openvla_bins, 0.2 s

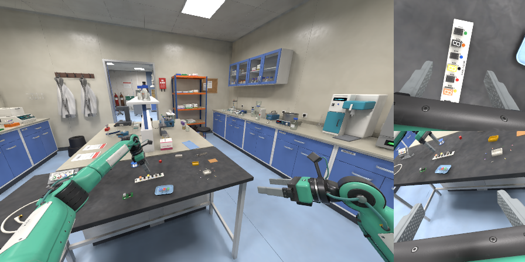R 254 194 468, -69 20 69, 71 4 70, 110. L -319 236 845, 32 86 40, 39 27 -88, 78. Camera 553, 0 -96 -29

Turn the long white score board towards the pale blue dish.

128 128 128 128 128 128 255 129 145 135 130 128 128 138
